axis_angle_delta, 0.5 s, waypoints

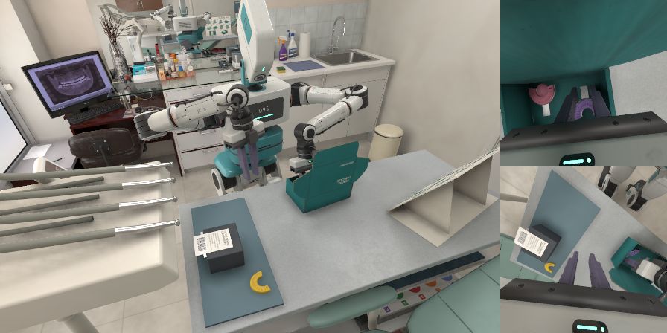R 433 -216 217, 15 4 -99, -23 97 0, 26. L 467 22 36, 29 -3 -96, -10 -99 0, 31. Base. Camera 1064 -528 742, -73 36 -58, 47 88 -4

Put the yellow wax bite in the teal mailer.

right position: 5.4 1.7 -2.0; rotation: 0.02 -0.23 -0.97 14.2; gripper: 6.2
left position: -3.5 1.9 9.0; rotation: -0.02 0.92 -0.38 0.1; gripper: 2.6
